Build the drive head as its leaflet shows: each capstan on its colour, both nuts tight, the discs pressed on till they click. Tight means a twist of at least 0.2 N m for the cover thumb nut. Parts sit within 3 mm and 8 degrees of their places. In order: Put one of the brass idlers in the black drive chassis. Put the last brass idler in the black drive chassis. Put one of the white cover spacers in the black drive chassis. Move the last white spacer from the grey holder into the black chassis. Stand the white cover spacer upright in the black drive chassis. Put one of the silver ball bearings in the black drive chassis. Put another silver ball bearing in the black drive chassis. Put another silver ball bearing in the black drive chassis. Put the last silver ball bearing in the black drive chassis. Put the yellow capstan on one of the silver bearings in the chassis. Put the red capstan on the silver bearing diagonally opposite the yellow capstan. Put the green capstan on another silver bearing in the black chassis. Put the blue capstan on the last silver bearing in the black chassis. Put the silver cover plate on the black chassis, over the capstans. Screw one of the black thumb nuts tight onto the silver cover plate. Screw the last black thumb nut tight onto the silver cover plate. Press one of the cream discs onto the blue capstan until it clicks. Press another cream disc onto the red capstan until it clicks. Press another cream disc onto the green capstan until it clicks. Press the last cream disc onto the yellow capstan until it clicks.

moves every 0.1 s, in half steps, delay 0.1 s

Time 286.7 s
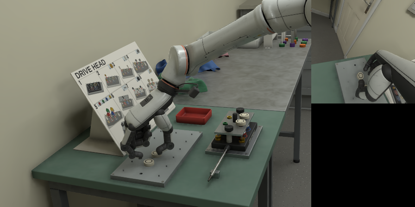C520 R482640517502600500403502475021t524537655i524597657m509562606r486557593l469555584e591537476

hold
R502500499
R502500499
hold
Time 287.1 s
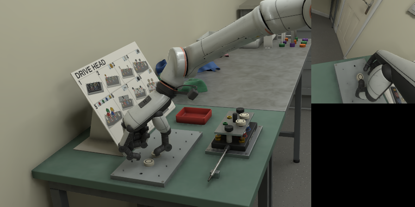C520 R481641517500600500403500474021t524537655i524597657m509562606r486557593l469555584e590538476

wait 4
R504496500
hold
R502498499
hold
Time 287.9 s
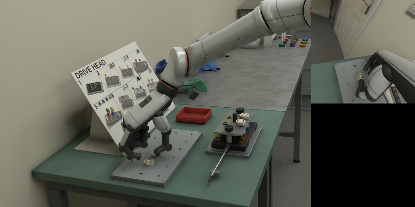C520 R481641517500600500403500474021t524537655i524597657m509562606r486557593l469555584e591538476

hold
R502510499
R501524497
R501526497
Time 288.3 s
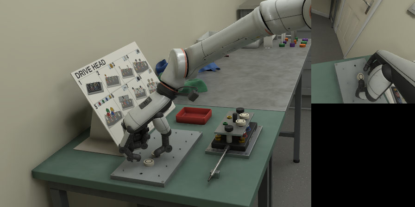C520 R481642517500600500403500474021t524537655i524597657m509562606r486557593l469555584e590538476

R502518499500500500500
R502508499
hold
hold
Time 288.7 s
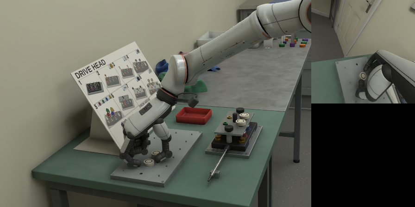C520 R481646517500600500403500474021t524537655i524596656m509562606r486557593l469555584e589539477

Rt500505500i500495500
hold
hold
R503500501t500502500i500495500
Rt500497500
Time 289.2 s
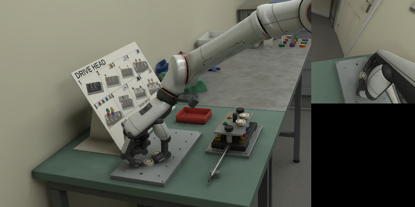C520 R481646517500600500403500474014t524541655i524592656m509562605r486557593l469555584e589539477

Ri501495501
R502500499t500502499i500498499m500500499l501500500
Rt501511496i502492496m500500496r500500497l501501497
Rt502518493i503486492m500499495r500500496l501501496
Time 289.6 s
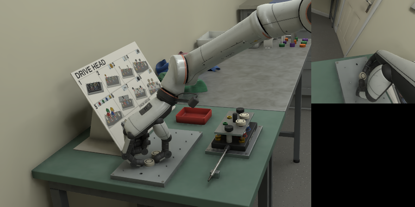C520 R481646517500600500403500474013t524540654i525588656m509562605r486557593l470556584e589539477

Rt502518493i503484492m500500495r500500496
R502490499t502518493i503483492m500500495r500500496l501501496
R502478499m500500496r500500496
R506460501500498500500t502518493m500500496r500501496l501501497
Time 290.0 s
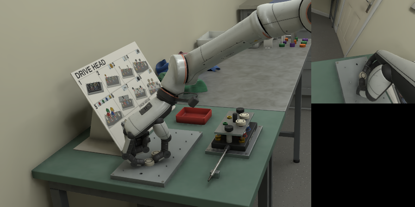C520 R481645517500600500403500474010t524543654i526587655m509562598r486557588l470557579e589539477

R516444507500494500500i502483492m500500496r500501496l500501497
R533438515500488500500
R554440525500482500500m500500496r500501496l500501497
R571452533499474498500
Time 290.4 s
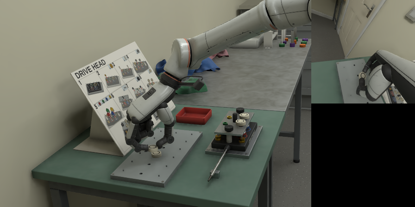C520 R486634519500600501405500468010t524543655i525587656m509562594r486558583l470558575e593537475

R585468541499468498500t502519492m500501497r499501497l500501497
R590486545498466497500
R592494544498466497500m500502498r499502499
R592500544498466497500
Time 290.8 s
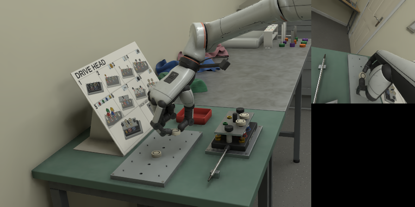C520 R504628528498600501415499447011t524543655i525587656m509563590r486559580l469559572e598535477

R594500545497466495500
R593500543497466495500
R594500545498466494500
R587502540500468496500
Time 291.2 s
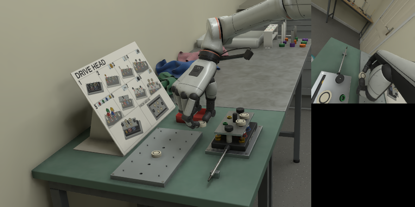C520 R524628538498600500432499427011t524543655i525587656m509564589r485560580l469559572e601537483

R577502536500472496500
R561502530498476494500
R541502519498484494500
R520500509500492496500
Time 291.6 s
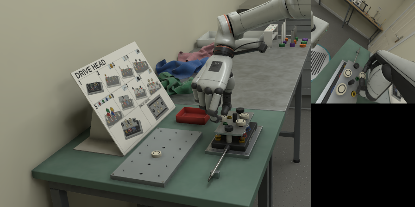C520 R539628545498600500448499415011t524543655i525587656m509564589r485560580l469559572e602538488

R508500502
hold
R502500499
R502498499499500498500
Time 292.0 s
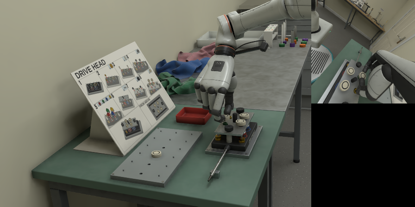C520 R540628546500600500449500414011t524543655i525587656m509564589r485560580l469559572e602539490

hold
hold
hold
R501500497503500498500
R500500496510500496500
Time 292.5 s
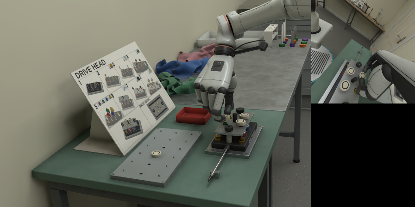C520 R541628546500600500449500414011t524543655i525587656m509564589r485560580l469559572e601539490

R498502494510500496500
R500506496
R502510499
R502510499
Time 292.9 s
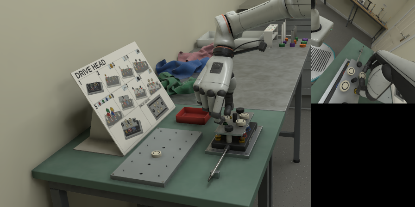C520 R540629546503600505449506414011t524543655i525587656m509564589r485560580l469559572e602538488

R502510499
R501510497
R501510497
R502514499
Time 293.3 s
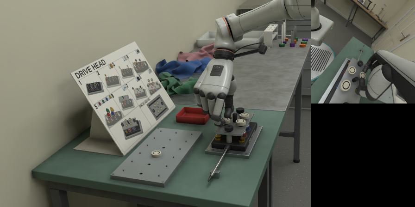C520 R540631546503600505449505414011t524543655i525587656m509564589r485560580l469559572e602538488

R502518499
R502520499
hold
R502512499
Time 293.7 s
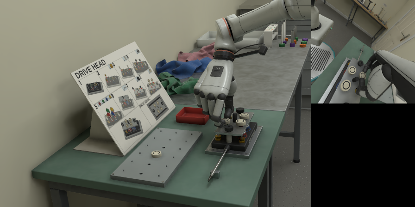C520 R540632546502600505449506414012t525542654i525587655m509564589r485560580l469559572e602538488

R502508499
R502502499
R502498499
R502496499
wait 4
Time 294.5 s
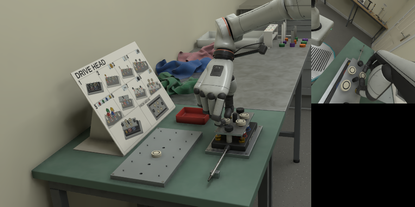C520 R541631546503600505449505414011t525543655i525587656m509564589r485560580l469559572e602538488

Rt501510496i502490496
R501496497t500501500i500499500
Rt500499500i500501500
R502494499t500498500i500502500
R499490498t500498499i500502499
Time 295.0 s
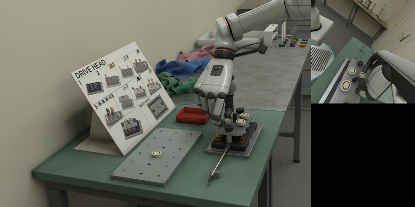C520 R541631546503600505449505414013t524542655i525588657m509564589r485560580l469559572e602538488

R493482497500502500500t500497500i500503500
R479474492500508500500t500494500i499507500m500499505r500498503l500499502
R461468487498516501500t500496500m500499508r500499505l501497508
R440476479499524503500m500499508r501499505l500498505
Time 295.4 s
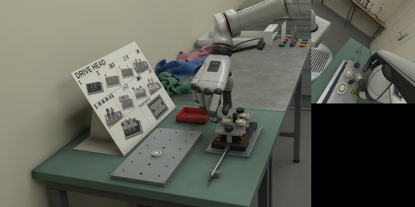C520 R537626545503600504445505416020t524537655i524593656m509563592r486559582l469559573e602538487

R424490477499528503500m500500509r501499509l501497505
R414504472499530503500i500501500m500499508r500499507l501498504
R412518473500532504500m499499506r499499507
R412528473500532507500r499500503l501500503
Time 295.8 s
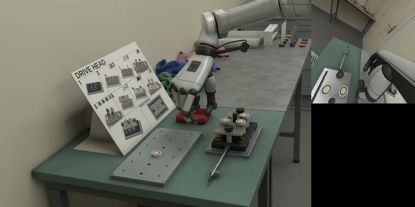C520 R520625540504600502429504430022t524536654i524596656m509562603r486558591l470555581e599538485

R414534472500532507500m500500501l501500502
R414538472502534506500m500500501r500500501l500500502
R412540473502534506500l500501502
R420538475500530507500
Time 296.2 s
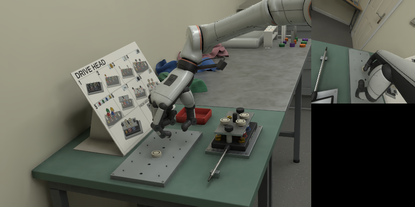C520 R501633534503600500413503450022t524536654i524597656m509562605r486557594l470555584e594539484

R435532479501524509500
R454524484503518508500
R475516490503512505500
R490506495
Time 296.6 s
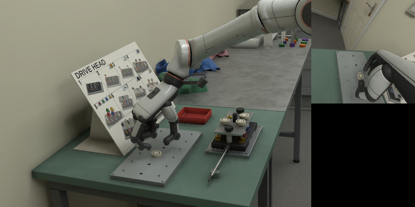C520 R488640530501600499406501465021t524536654i524597656m509562605r486557594l470556585e589540483

R498502497
hold
hold
hold
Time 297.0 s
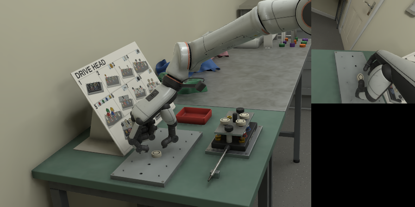C520 R487641529500600500406500466021t524536654i524597656m509562605r486557594l470556585e589540482

R502512499
R502524499
R502526499
R503518501
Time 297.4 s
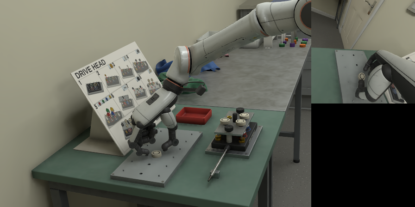C520 R487644529500600500406500466021t524536654i524597656m509562605r486557594l470556585e589541483

R502508499
hold
R502500499t499500500
hold
Rt500503500i500498500
Rt500505500i500496500
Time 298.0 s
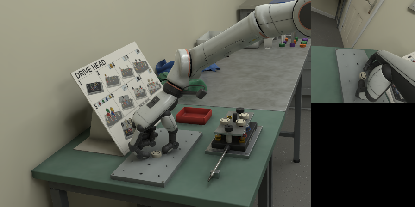C520 R487646529500600500406500466021t524536654i524596656m509562605r486557594l470556585e588541483

hold
Rt500503500i500496501
Ri500496501
Rt500502500i500496501
Rt500497500i501495500
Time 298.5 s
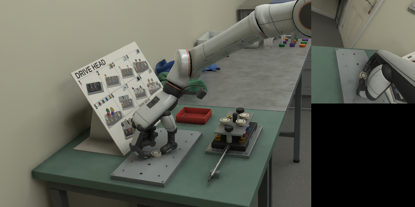C520 R487646529500600500406500466014t524541655i524591656m509562605r486557594l470556585e588541483

Ri501495500
Rt501503499i501497499r500500499l500500499
Rt501512496i501492496m500500496r500500496l501500497
Rt502519493i502485492l501501496
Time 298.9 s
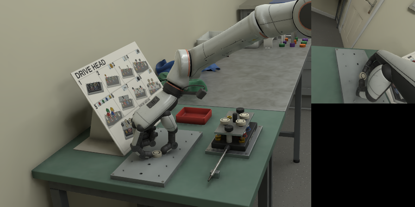C520 R487646529500600500406500466013t524541654i525588656m509562605r486557594l469556584e588541483

Rt502518493i503484492m500500495r500500496l501501496
R502496499t502519493i503483492m500500495r500500496l501501496
R502486499r500500496
R503470501m500500496r500501496l500501497
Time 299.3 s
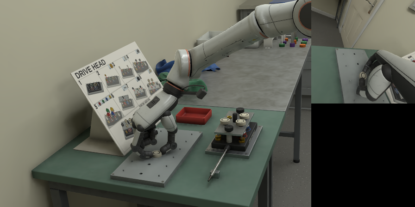C520 R487646529500600500406500466010t524543654i525587656m509562598r486557588l470557579e588541483

R510450505m500500496r500501496l500501497
R524438508500502500500
R544434517500504500500m500500496r500501496l500501497
R562434527499506498500
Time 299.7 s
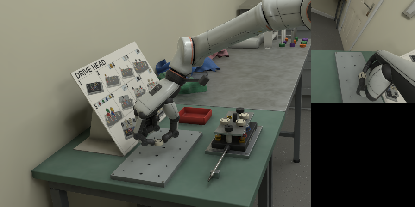C520 R490635531500600501406500467010t524543655i525587656m509562594r486558584l470558576e592539481

R580446537499506498500m500501497r500501497l500501497
R589464541499506498500m500502498r499502498
R593480543499508498500
R593494543499508498500
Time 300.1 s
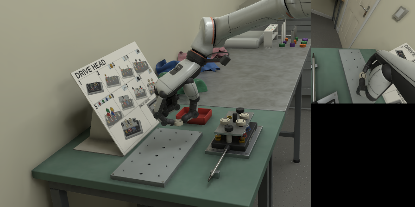C520 R507625539499600501404499472011t524543655i525587656m509563590r486560580l469559572e601535477

R594500545499508498500
R590502542498506497500
R593506543500506496500
R593508543500508496500
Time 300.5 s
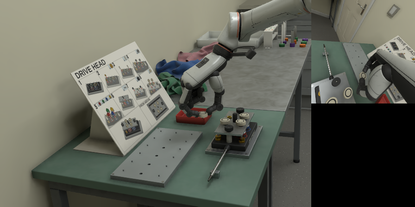C520 R527625549499600500403499477011t524543655i525587656m509564590r485560580l469559572e608533476

R584512539499508498500
R570514532499506498500
R549512521
R529508512
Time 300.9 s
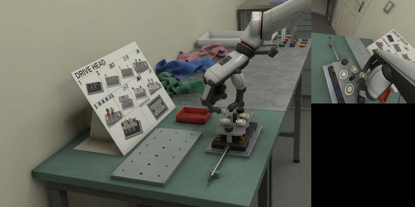C520 R544627557498600500402498483011t524543655i525587656m509564590r485560580l469559572e612532476

R513504506
R506502501501500497500
hold
hold
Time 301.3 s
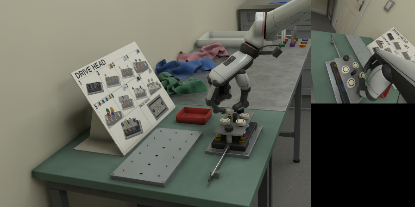C520 R546628558499600500402499483011t524543655i525587656m509564590r485560580l469559572e613533477

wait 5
R499500498
hold
hold
hold
R501500497502500499500
R501502494505500497500
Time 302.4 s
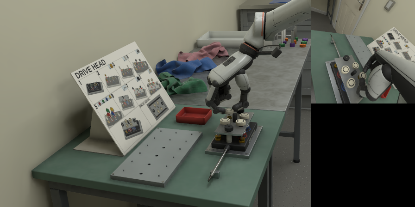C520 R546628558500600500402500483011t524543655i525587656m509564590r485560580l469559572e613533477

R500504493
R500506496
R499508498
R499510498
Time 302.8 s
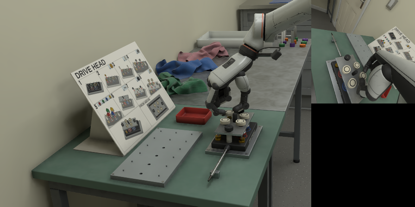C520 R546630558501600502402502483011t524543655i525587656m509564590r485560580l469559572e613532476

R502510499
R502510499
R502512499
R501516497501500497500
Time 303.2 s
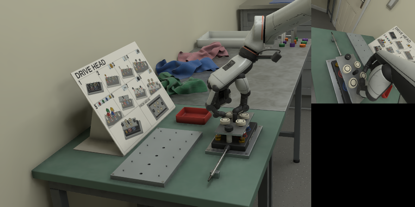C520 R546631558501600502402501483011t524543654i525587656m509564590r485560580l469559572e613532477

R501518497
R502518499
R501514497
R501510497
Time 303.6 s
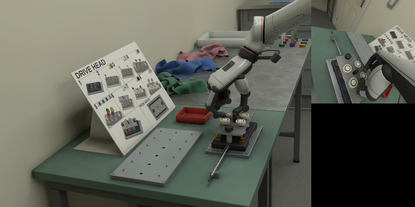C520 R546632558502600503401502483011t524543654i525587655m509564590r485560580l469559572e612532477

R501504497
R501500497
R501496497
hold
hold
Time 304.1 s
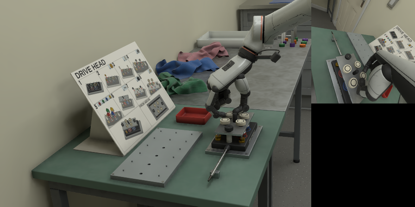C520 R546632558502600502402503483011t524543654i525587656m509564590r485560580l469559572e613533476

hold
R500496500t502513495i502489495
Rt500503499i500497499
R501496497t500499500i500501500
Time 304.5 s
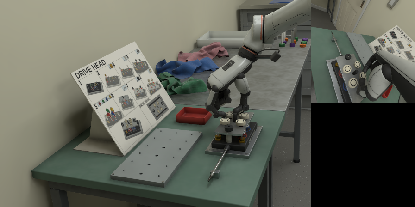C520 R546631558502600502402503483011t524543655i525587656m509564590r485560580l469559572e613532477

R501494497t500498500i500502500
R502490499498500504500t500498500i500502500
R501482502496500505500t500498500i500502500
R502466499t500494500i499507500m500499506r500499502l501498504
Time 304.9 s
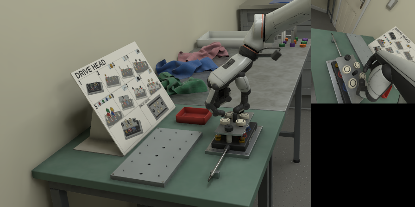C520 R546630558501600502402501483014t524541655i525589656m509564590r485560580l469559572e613532476

R502446499498500501500t499489503i498512502m500498510r500497509l500498504
R501430497t497490506i497513506m500498511l501498508
R500426500m500500508r500499504l501498506
R499434498m500500505r500500503l500500504
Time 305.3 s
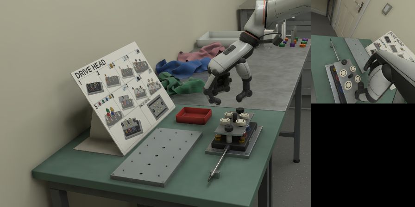C520 R546617558499600500401499483031t522530659i522603661m509561601r486557588l469557579e614532474

R500444500i500501501m500500503r500500503l500500502
R502462499m500500502l501500503
R502478499r500500503l501500502
Rt501499500r500500503l501500502
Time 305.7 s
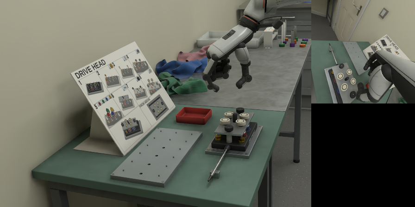C520 R546607558499600500402500483033t521529661i522605662m509562605r486557591l469556583e614531473

R499496498l500499501
hold
hold
hold
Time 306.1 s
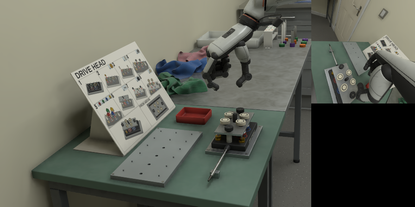C520 R546606558500600500402500483034t522528661i522605662m509562605r486557594l469555584e614531473

R500500500
hold
hold
hold
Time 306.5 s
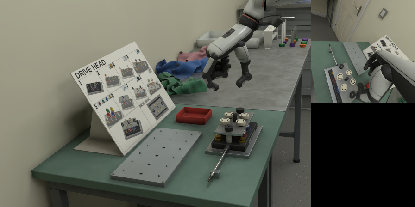C520 R546606558500600500402500483034t522528661i522605662m509562605r486557594l469555584e614531473

hold
hold
hold
hold
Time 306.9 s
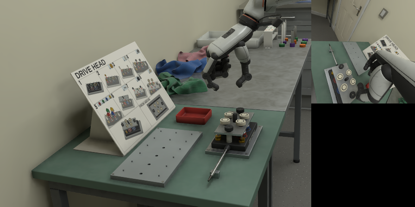C520 R546606558500600500402500483034t522528661i522605662m509562605r486557594l469555584e614531473

done
